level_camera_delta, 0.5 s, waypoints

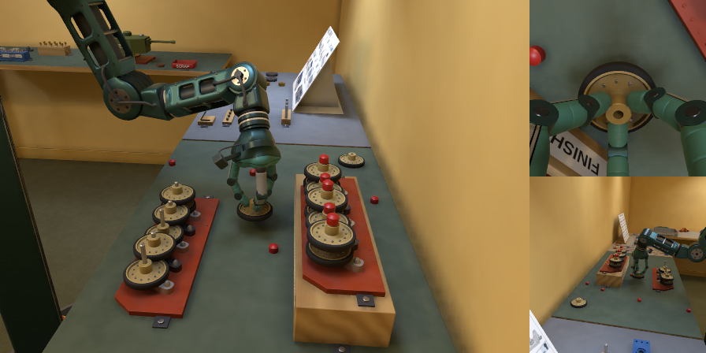R -12 438 740, 0 100 -1, -27 1 96, 16, tips 0 -16 152, 15 9 152, -14 8 152. Base. Camera 500, 1 46 89, 100 -2 0

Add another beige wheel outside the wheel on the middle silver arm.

R409433458501499500484t500512494i485491491m517491491
